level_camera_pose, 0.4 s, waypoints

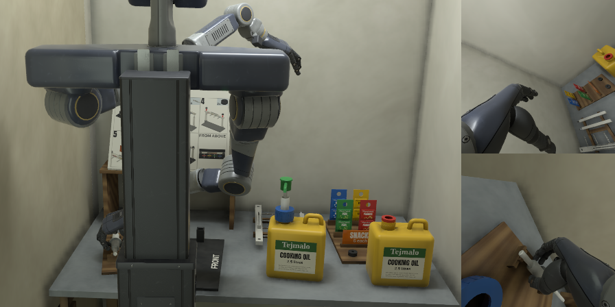R -348 816 1743, -7 91 41, -99 0 -16, 29, tips 15 24 124, 23 68 125, 6 69 125, -10 40 66, -21 39 60. L 158 277 1855, 9 93 36, -97 16 -17, 96, tips 15 12 123, 21 -106 124, 4 -106 125, -13 -107 122, -28 -104 102. Base. Camera 859, 1 28 96, 100 -2 0
R413704686493591541401500484029t500500500i500500500m500500500r500500500l500500500 L539569714509593536403516483096t500500500i500500500m500500500r500500500l500500500 B500500500

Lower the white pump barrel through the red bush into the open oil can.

R413704686493591541401500484017t500505500i501495500m500494501
